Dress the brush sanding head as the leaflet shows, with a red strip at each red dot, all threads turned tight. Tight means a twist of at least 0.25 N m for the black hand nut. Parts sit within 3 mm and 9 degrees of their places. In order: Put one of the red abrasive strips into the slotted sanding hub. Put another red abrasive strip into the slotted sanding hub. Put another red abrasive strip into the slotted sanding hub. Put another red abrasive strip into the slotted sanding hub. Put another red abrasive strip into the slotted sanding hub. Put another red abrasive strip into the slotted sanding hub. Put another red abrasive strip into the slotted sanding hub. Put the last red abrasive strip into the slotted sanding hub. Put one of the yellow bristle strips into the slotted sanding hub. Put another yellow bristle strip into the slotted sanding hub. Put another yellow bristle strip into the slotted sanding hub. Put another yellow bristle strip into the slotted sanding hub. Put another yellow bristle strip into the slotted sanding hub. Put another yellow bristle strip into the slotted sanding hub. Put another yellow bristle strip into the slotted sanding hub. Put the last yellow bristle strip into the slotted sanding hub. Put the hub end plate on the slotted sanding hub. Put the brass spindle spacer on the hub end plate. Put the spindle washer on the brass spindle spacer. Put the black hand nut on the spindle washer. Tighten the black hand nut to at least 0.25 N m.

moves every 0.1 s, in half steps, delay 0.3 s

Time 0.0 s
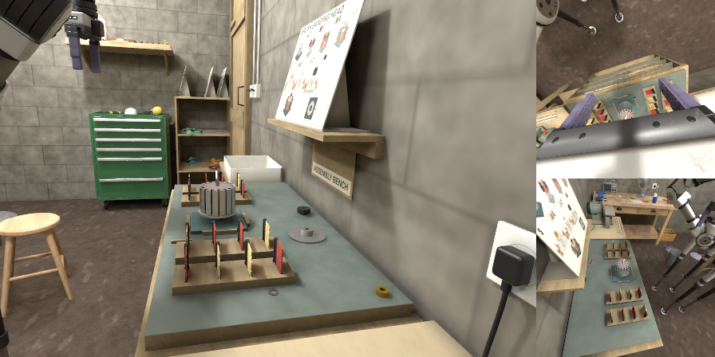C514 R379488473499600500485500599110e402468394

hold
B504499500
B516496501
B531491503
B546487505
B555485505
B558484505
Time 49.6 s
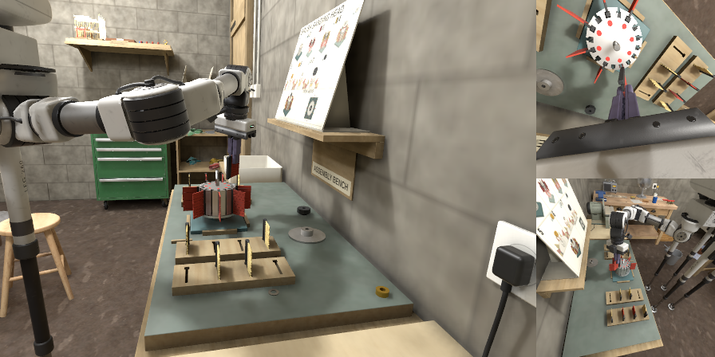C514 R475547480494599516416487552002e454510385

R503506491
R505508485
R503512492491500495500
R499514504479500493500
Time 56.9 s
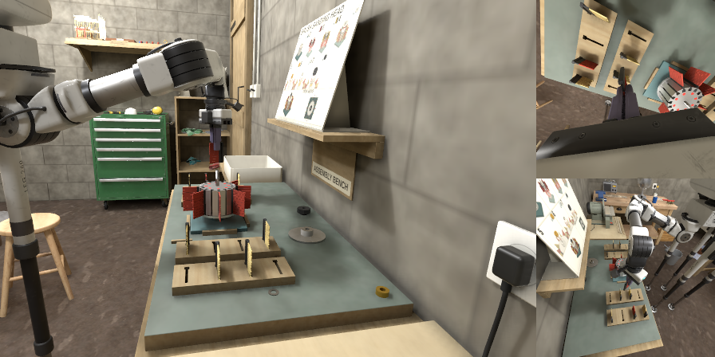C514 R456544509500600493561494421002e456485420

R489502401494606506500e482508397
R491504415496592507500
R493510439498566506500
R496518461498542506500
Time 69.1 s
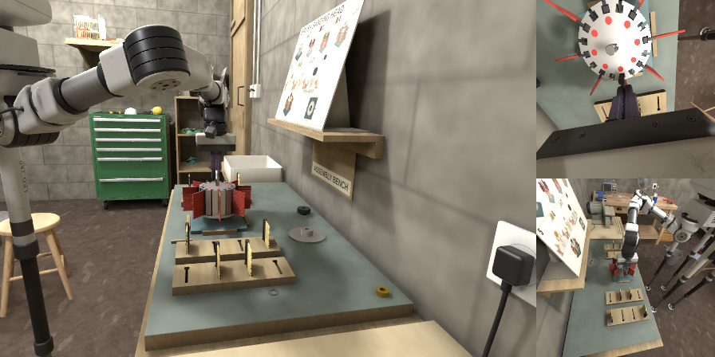C514 R462563483499600499403499477002e453488394

R500512500500500500515
hold
hold
hold
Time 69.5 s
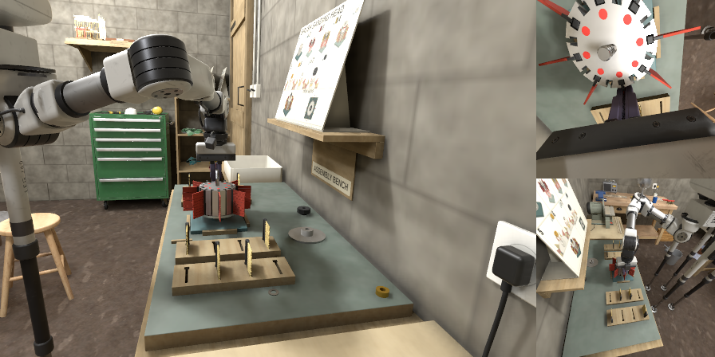C514 R462567483499600500403499477002e454491395

hold
hold
R500498500
R500486500
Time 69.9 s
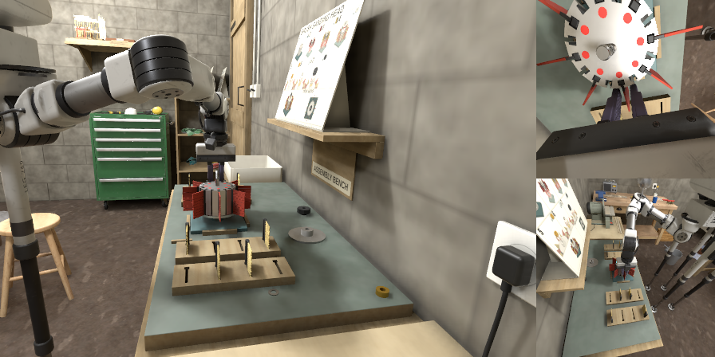C514 R462568483499600500403499477017e454491395

R500474500
R501458504
R502452513
R506462538
R511482563
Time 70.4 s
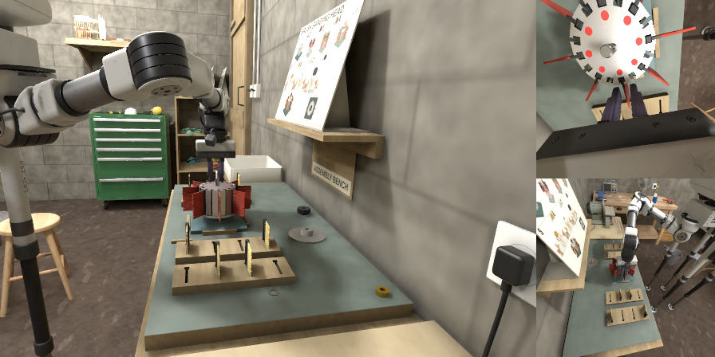C514 R462563483499600500403499477017e453488395

R517496594
R521500614
R521500627
R523502632
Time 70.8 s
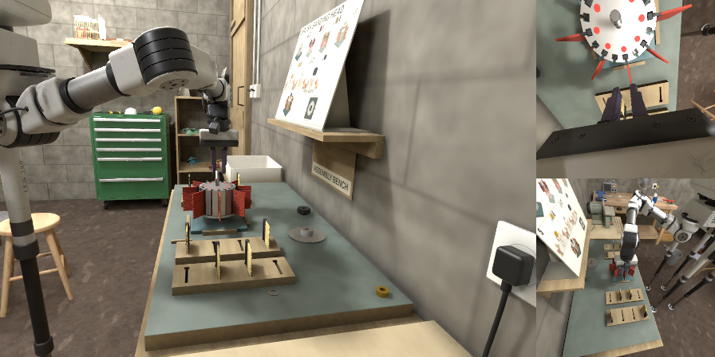C514 R464558495499600500403499477017e455487405

R523506634501502498500
R523512632
R521530619
R518548603
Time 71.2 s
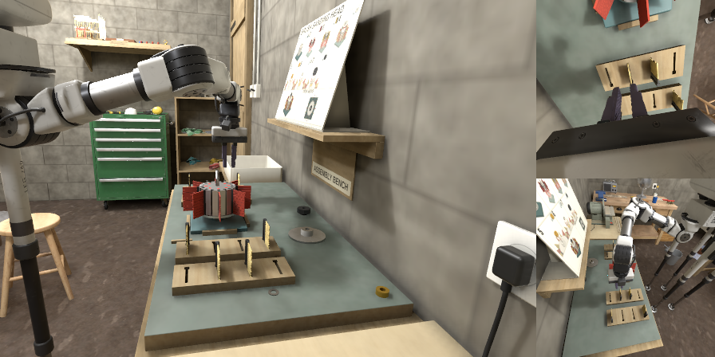C514 R469558521499600499403498477017e458491432

R514552572
R508542545
R506522521
hold
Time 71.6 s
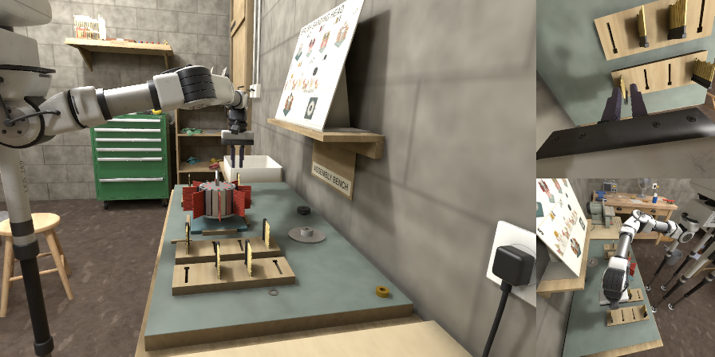C514 R472566542498600499403498478017e454499453

hold
hold
R499510502
R501522504500498500500
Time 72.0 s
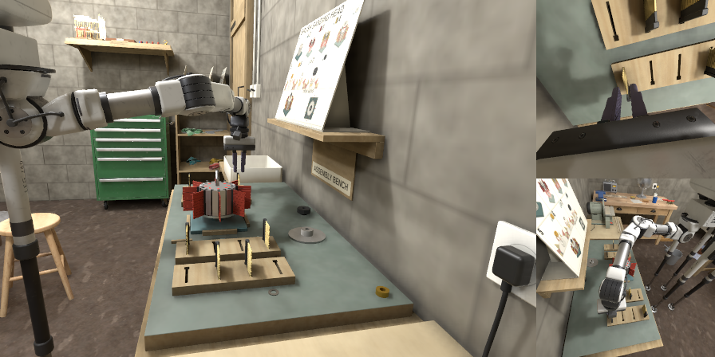C514 R473568544499600500403499478017e453501456

R499534504
R499538502
R497532501
R499522502502500501483
